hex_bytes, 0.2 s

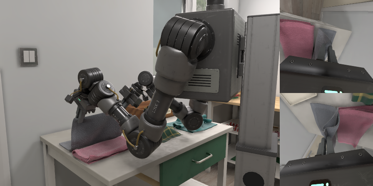R -108 261 1104, -66 75 -3, 60 50 -63, 5. L -258 260 966, -34 87 36, -61 -49 62, 10. Base. Camera 410, 0 15 99, 100 0 0

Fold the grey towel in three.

7FE89D7F97AB7F5836FEE802793814857802801F4C800800800
